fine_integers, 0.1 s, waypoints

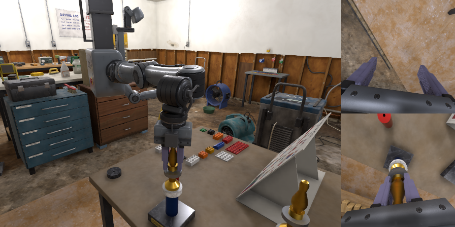R 5 -903 1003, 0 0 -100, 82 -57 0, 28. L 607 203 724, 1 -1 -100, -71 -70 0, 94. Base. Camera -221 -1316 1323, 44 83 -34, 89 -46 1
504,-90272,100278,27849,14468,-70,2784,60690,20303,72393,28949,-12114,136,9400,0,0,0

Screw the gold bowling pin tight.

459,-90012,99514,28385,13445,-56,3882,60712,20486,72519,28959,-12119,131,9400,20,23,1
